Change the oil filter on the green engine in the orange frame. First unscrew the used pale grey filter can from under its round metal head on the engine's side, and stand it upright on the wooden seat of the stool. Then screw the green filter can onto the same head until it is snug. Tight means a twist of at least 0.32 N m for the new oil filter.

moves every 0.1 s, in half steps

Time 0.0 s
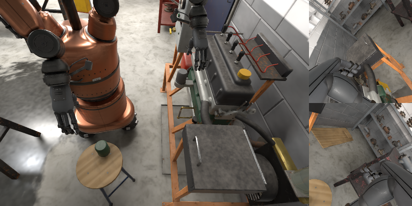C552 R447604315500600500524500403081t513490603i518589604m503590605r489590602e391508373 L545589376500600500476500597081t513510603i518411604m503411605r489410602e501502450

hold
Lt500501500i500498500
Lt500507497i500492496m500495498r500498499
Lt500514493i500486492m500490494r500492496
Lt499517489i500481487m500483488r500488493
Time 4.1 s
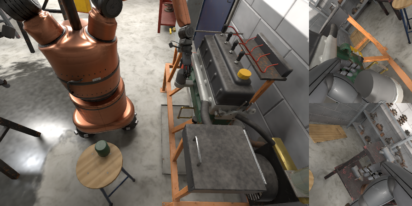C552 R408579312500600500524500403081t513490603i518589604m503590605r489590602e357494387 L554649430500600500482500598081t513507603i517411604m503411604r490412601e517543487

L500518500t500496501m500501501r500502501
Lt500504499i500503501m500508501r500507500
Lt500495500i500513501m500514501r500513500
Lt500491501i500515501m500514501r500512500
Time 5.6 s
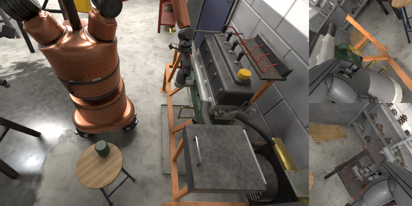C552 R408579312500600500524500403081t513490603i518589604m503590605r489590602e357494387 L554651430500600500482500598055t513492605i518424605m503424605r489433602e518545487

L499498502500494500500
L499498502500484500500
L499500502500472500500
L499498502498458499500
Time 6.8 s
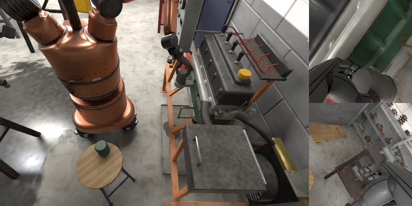C552 R408579312500600500524500403081t513490603i518589604m503590605r489590602e357494387 L554651430500600500400500500055t517492605i517424605m502425605r489432602e519552488

L498500496500412500500t501460487m501515497r501506500
L498500496500414500500e528548458
L496498495501414498500t500459488r500504500
L496500495501414498500r500499500e522552457
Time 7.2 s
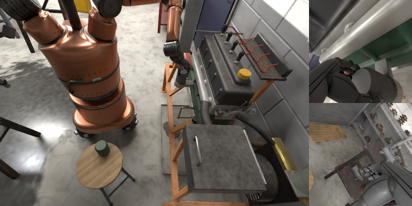C552 R408579312500600500524500403081t513490603i518589604m503590605r489590602e357494387 L554651429500600500420500439055t517492605i517424605m502425605r490433602e525562479

L498500496500420500500
L498498496500428500500t500459488r500502500e511542469
L498498496502450501500r500506499
L495500497502478501500
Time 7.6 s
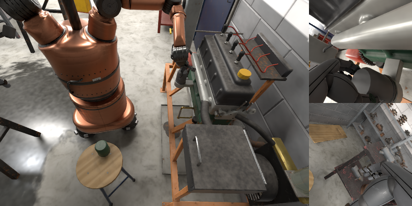C552 R408579312500600500524500403081t513490603i518589604m503590605r489590602e357494387 L554651429499600500454500411055t516492605i517424605m502425605r489433602e527570473

L495500497501494498500t500459488m501516498r501502500
Lt499459488r501500500
hold
L499498497r500503500
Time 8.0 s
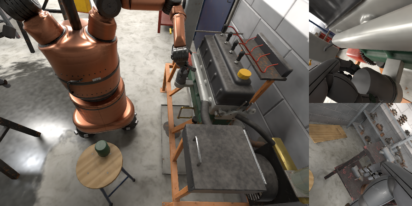C552 R408579312500600500524500403081t513490603i518589604m503590605r489590602e357494386 L554651429500600500456500410055t515492605i518424605m503424605r490432602e527570473

L503498495t499461489i499527497m501515498r500505499
L503498495t499480497i500513500m501507499r500502500
L503498495t501500500i500499500m501500500r501499500
Lt502502500i500497500m500498500r501497500
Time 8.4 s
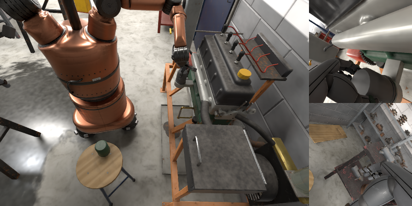C552 R408579312500600500524500403081t513490603i518589604m503590605r489590602e357494386 L555651429500600500456500410058t513494605i517423605m503423605r489432602e527570472

Lt502504500i500496500m500496500r501495500
Lt501515499i500490500m500489500r501487500
Lt500519497i500485496m501480496r501481499
Lt499512498i500492498m501487498r500485499
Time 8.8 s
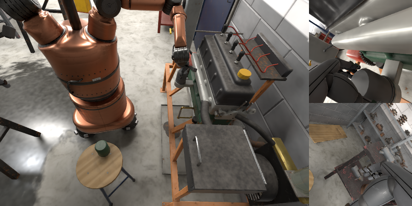C552 R408579312500600500524500403081t513490603i518589604m503590605r489590602e357494387 L555651428500600500456500410081t515509603i517410604m503408604r490415602e527570472

Lt498504499i500501500m500498500
Lt498499501m500506502
Lr500500501
hold
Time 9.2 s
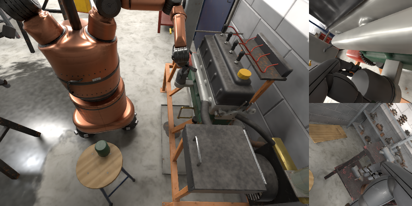C552 R408579312500600500524500403081t513490603i518589604m503590605r489590602e357494386 L555651428500600500456500410081t513510603i517415606m503411605r490411602e527570472

hold
L499500502500510500500
L501500503500526500500
L502500504500548500500e492474526
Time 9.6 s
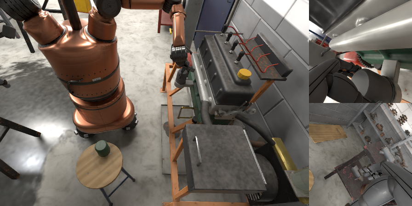C552 R408579312500600500524500403081t513490603i518589604m503590605r489590602e357494386 L555651428500600500447500415081t513509604i517416606m503411605r490411603e527569473

L501498503500572500500
L499498502500586500500e480456547
L497500501499590502500
L496500502499588502500e472454549
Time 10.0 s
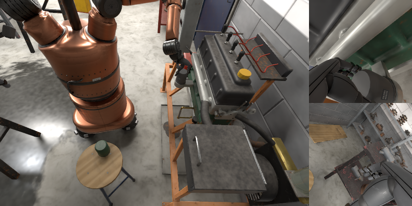C552 R408579312500600500524500403081t513490603i518589604m503590605r489590602e357495387 L555651429500600500405500469081t513509604i517416606m503412605r490411603e523560481

L494498501500588500500
L497498501498588499500
L501500498498588499500e479446517
L503500499500590500500
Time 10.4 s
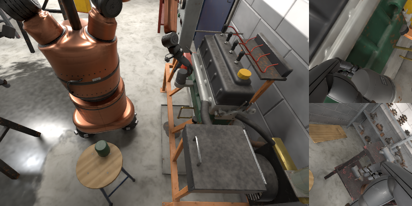C552 R408579312500600500524500403081t513490603i518589604m503590605r489590602e357494387 L554651429501600500407501536081t513509604i517416606m503413606r490411603e518549488

L502498501501590503500m501497499
L502498501499588502500
L502500501499588502500t500501500i500498500m500501500
L502502501499586502500t500497501i500502500m500506500r500504500
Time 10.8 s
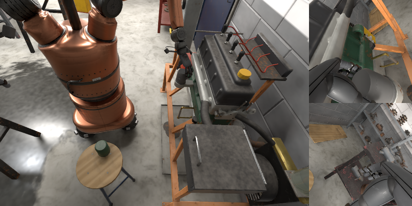C552 R408579312500600500524500403081t513490603i518589604m503590605r489590602e357494386 L554651429501600501450500587081t513510603i517415606m504412605r490412603e516544490

L500500500499580502500t500496501i500503500m500507500r500505500
L497500501499556502500t500488501i500511500m500512500r500511499
L498500499499524502500t500487500i500510499m500513500r500510499
L499498497t500489499i500509499m500512500r500511500
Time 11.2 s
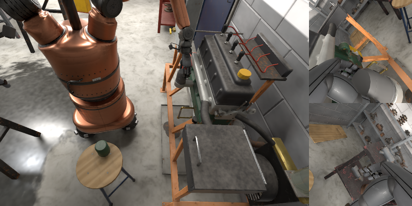C552 R408579312500600500524500403081t513490603i518589604m503590605r489590602e357494387 L554651429500600500482500598060t513497605i517425605m504425605r490423602e516548490

Lt500490500i500496500m500505501r500512500
Li500505501m500502500r500506500
Lt501475498i500516500m500507499
Lt503461491i500525497m500514497r500505500
Lt503458489i500525496m500515497r500507499
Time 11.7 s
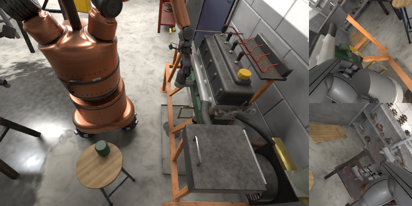C552 R408579312500600500524500403081t513490603i518589604m503590605r489590602e357494387 L554651429500600500482500598056t513495605i517426606m503426605r490431602e516548490

L500498500500490500500t503457488i500526496m501515497
L500498500500472500500
L500498500500450500500r500503500
L501498498500428500500r500502500
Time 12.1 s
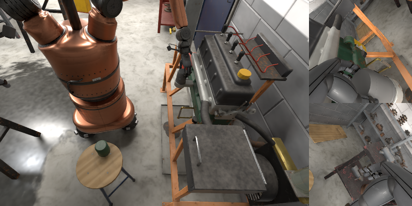C552 R408579312500600500524500403081t513490603i518589604m503590605r489590602e357494387 L554651429500600500467500594056t512494605i519426606m504426605r489433602e516546490

L501498498500416500500e497492501
L501498498501410498500
L503498499501410498500
L503498499498410499500
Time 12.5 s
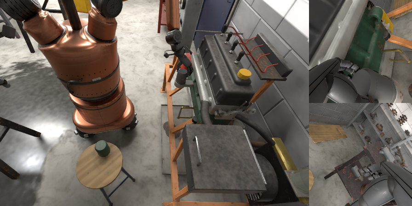C552 R408579312500600500524500403081t513490603i518589604m503590605r489590602e357494387 L554651429500600500413500548055t512494605i519426606m504426605r489433602e517546489

L503498499498410499500
L504498498501410498500e529534464
L504498498503410499500t507457488i497525496r501502500
L504498498500410500500e528544458
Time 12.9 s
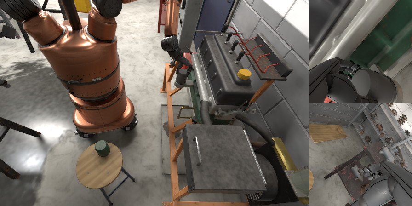C552 R408579312500600500524500403081t513490603i518589604m503590605r489590602e357494387 L554651429500600500400500490055t511494605i519426606m504426605r489433602e522553482

L504498498500410500500
L504498498501410498500e522548460
L504498498501414498500
L504496498501422498500
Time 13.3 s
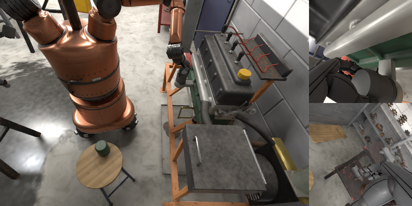C552 R408579312500600500524500403081t513490603i518589604m503590605r489590602e357494387 L555651429500600500435500424056t513494605i517426605m504426605r489433602e527563473

L504494498501446498500e508526477
L501492498500476500500r501500500
L503490499
hold
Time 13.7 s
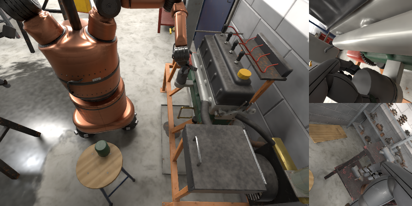C552 R408579312500600500524500403081t513490603i518589604m503590605r489590602e357494387 L555650429500600500456500410055t515494605i517426605m503426605r489433602e528566470

L500498500t501457488m500515498
hold
hold
L497490501
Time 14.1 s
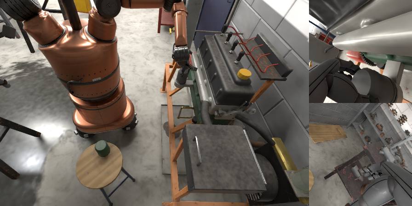C552 R408579312500600500524500403081t513490603i518589604m503590605r489590602e357494387 L555650429500600500455500411055t514494605i517426605m503426605r489433602e528566470

L493478500i500526496r501502500
L476472501500506500500
L451472498500514500500e493482517
L430482487500522500500
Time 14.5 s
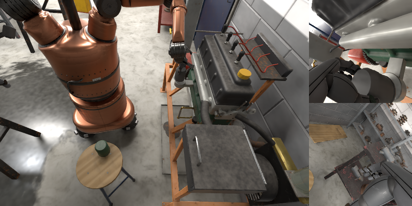C552 R408580312500600500524500403081t513490603i518589604m503590605r489590602e357495387 L549645429500600500451500413055t514494605i518426605m503426605r490433602e527562473

L418492472500528500500t501458488r501501500
L419500448500530500500
L429508431500530500500e520504427
L435512421500530500500e520510410
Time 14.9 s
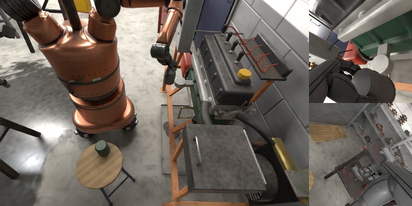C552 R408579312500600500524500403081t513490603i518589604m503590605r489590602e357495387 L532645418500600500432500426055t513494605i518426605m503426605r490433602e530562463

R498500499 L441510419500530500500e514506401
L439510418499530502500e507506396
L439508418499530502500e499504393
L439510418500530500500e494512397
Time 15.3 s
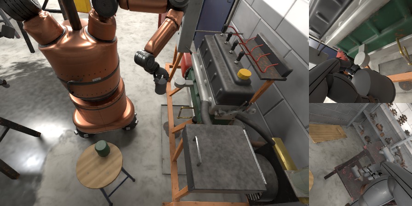C552 R408579312500600500524500403081t513490603i518589604m503590605r489590602e357494387 L520648402500600500419500441055t513494605i518426605m503426605r490433602e532563441

L438512420500530500500e485508393
L438510420500530500500e478506396
L439510418500530500500
L440510421500530500500
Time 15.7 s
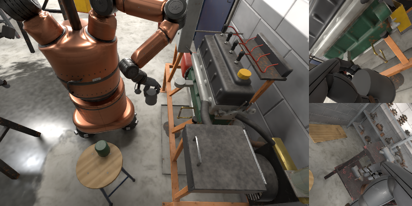C552 R408580312500600500524500403081t513490603i518589604m503590605r489590602e357495387 L505651382500600500407500464055t513494605i518426605m503426605r490433602e527567418

L440510421499530502500
L439510418499530502500i498526496r501503500e461524428
L439510418500532500500e457524431
L438510420500532500500e452520432
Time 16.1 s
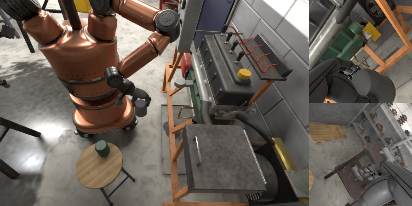C552 R408579312500600500524500403081t513490603i518589604m503590605r489590602e357494387 L492654363500600500401500488055t513494605i517426605m503426605r490433602e519572401

L438510420500530500500e450520438
L439510418500530500500r501501500
L439512418499530502500
L438510420499530502500
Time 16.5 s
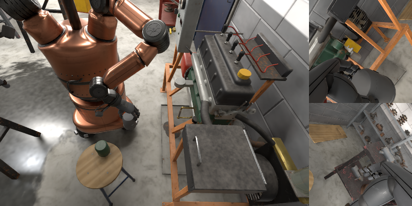C552 R408579312500600500524500403081t513490603i518589604m503590605r489590602e357494386 L478657345500600500401500511055t513494605i517426605m503426605r489433602e507575388

L438508420498530499500r501502499
L439510418498530499500e441512456
L440510421500530500500e444518465
L438510420499532502500r501503500
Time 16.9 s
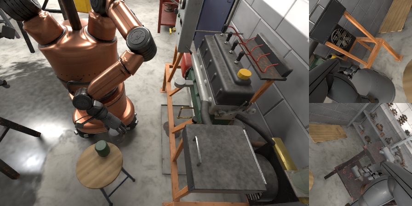C552 R408580312500600500524500403081t513490603i518589604m503590605r489590602e357494386 L464660327500600501406500533055t513494605i517426605m503426605r489433602e494578378

L441510419499530502500
L441510419500530500500
L438510420498530499500
L442518425497532501500
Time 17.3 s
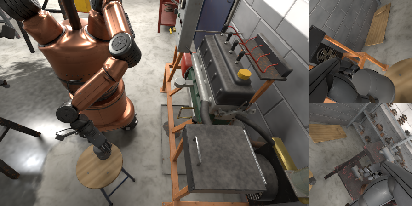C552 R408579312500600500524500403081t513490603i518589604m503590605r489590602e358494386 L451663309500600501416500554055t513494605i517426605m503426605r489433602e478580371

L451532433499534502500
L463548451500534500500e453542498
L477562470500532500500
L490568486499528502500
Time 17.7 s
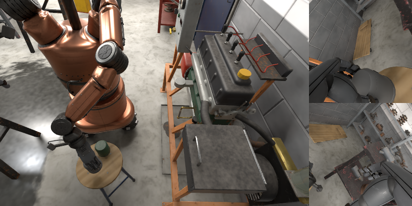C552 R408580312500600500524500403081t513490603i518589604m503590605r489590602e357494386 L442671298500600501430500572055t513494605i517426605m503426605r489433602e467589370

L498566496497524501500
L502556501497518501500
L502540501499514502500
L502522501500508500500
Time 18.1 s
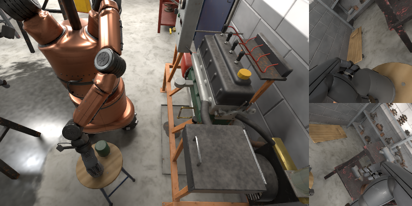C552 R408579312500600500524500403081t513490603i518589604m503590605r489590602e357494386 L442686297500600500444500583055t513494605i517426605m503426605r489433602e464596372

L501508503
hold
L500498500500500500500
Lt501458488m501515497r502502500
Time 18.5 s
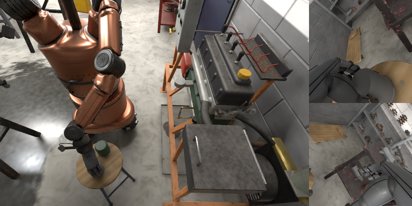C552 R408579312500600500524500403081t513490603i518589604m503590605r489590602e357494386 L442687297500600500445500584055t513494605i517426605m503426605r489433602e464597372

hold
L500498500
L500504500
L500508500r501504499
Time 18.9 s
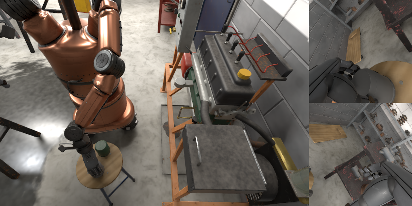C552 R408579312500600500524500403081t513490603i518589604m503590605r489590602e357494386 L442688297500600500445500584056t512494605i517426605m503426605r490432602e463597372

L500510500
L499508502
L499508502
L499510502
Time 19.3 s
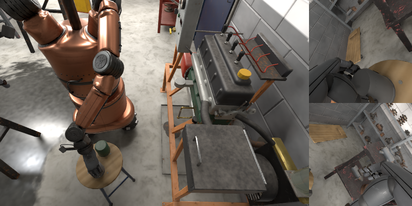C552 R408579312500600500524500403081t513490603i518589604m503590605r489590602e357494386 L442690297500600500445500584056t511494605i517426605m503426605r490433602e462599373

L499496502
hold
hold
Lt504457488
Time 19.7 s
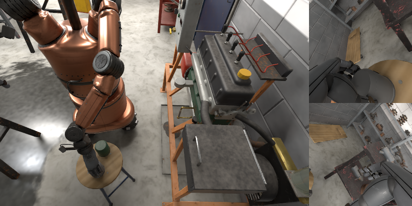C552 R408579312500600500524500403081t513490603i518589604m503590605r489590602e357494386 L442689297500600500445500584056t511494605i517426605m503426605r490433602e462598372

hold
hold
L500500500t502471495i499517499m501510499r501502500
Lt500493500i500504500m500502500r500501500
Lt500502500i500498500m500499500r500498500
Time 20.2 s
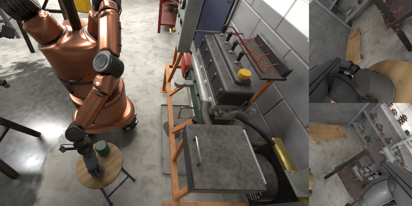C552 R408579312500600500524500403081t513490603i518589604m503590605r489590602e357494386 L442690297500600500445500584057t512495605i517426605m503425605r489433602e462598372

Lt500503500i500497500m500497500r500496500
Lt500507499i500494500m500494500r500490500
Lt501519497i500483497m500480498r500478500
Lt501515497m500484498r500483500
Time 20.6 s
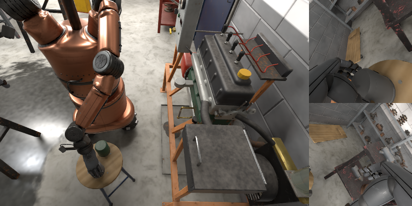C552 R408579312500600500524500403081t513490603i518589604m503590605r489590602e357494386 L442690297500600500445500584081t512509603i517412604m503411605r489416603e462599372

Lt501508499i500494499m500493500
Lr500497499
Lt500498501
L500496500t501500500i500499500m500500499r500497499
